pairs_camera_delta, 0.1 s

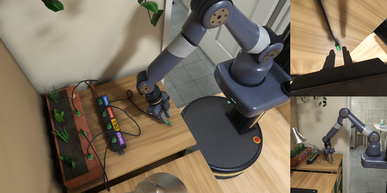R 92 96 982, 40 67 63, 46 -74 49, 24. Base. Camera 906, 0 -56 -83

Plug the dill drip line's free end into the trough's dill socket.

position x=+2 y=+9 z=+11 rotation rx=+0.0 ry=+0.1 rz=+0.3 | base forward=+0 left=+0 turn_left=+0.0
